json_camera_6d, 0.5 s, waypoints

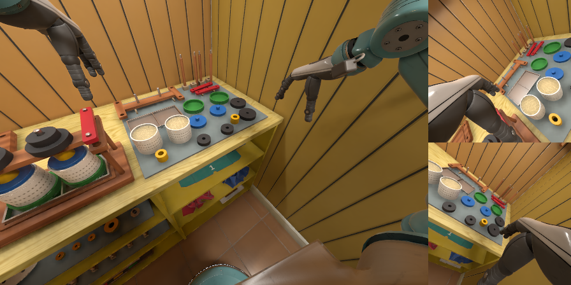R 224 -105 407, 0 68 73, -36 -69 64, 96, tips 15 -12 123, 21 106 124, 4 106 125. L -252 -128 294, 0 68 73, 36 68 -64, 96, tips 15 12 123, 21 -106 124, 4 -106 125. Base. Head -21 47. Camera 424, 0 -68 -73
{"right": {"position": [0.224, -0.105, 0.407], "rotation": [-0.935, 0.260, -0.243, -0.356, -0.685, 0.636], "gripper": 0.096, "thumb": [0.015, -0.012, 0.123], "index": [0.021, 0.106, 0.124], "middle": [0.004, 0.106, 0.125]}, "left": {"position": [-0.252, -0.128, 0.294], "rotation": [0.934, -0.261, 0.243, 0.357, 0.683, -0.637], "gripper": 0.096, "thumb": [0.015, 0.012, 0.123], "index": [0.021, -0.106, 0.124], "middle": [0.004, -0.106, 0.125]}, "base": [0.000, 0.000, 0.000], "head": [-0.364, 0.822]}

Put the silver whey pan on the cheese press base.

{"right": {"position": [0.224, -0.105, 0.407], "rotation": [-0.935, 0.261, -0.242, -0.355, -0.684, 0.637], "gripper": 0.096, "thumb": [0.015, -0.012, 0.123], "index": [0.021, 0.106, 0.124], "middle": [0.004, 0.106, 0.125]}, "left": {"position": [-0.252, -0.128, 0.294], "rotation": [0.934, -0.261, 0.243, 0.356, 0.684, -0.637], "gripper": 0.096, "thumb": [0.015, 0.012, 0.123], "index": [0.021, -0.106, 0.124], "middle": [0.004, -0.106, 0.125]}, "base": [0.062, 0.080, -0.295], "head": [-0.364, 0.822]}
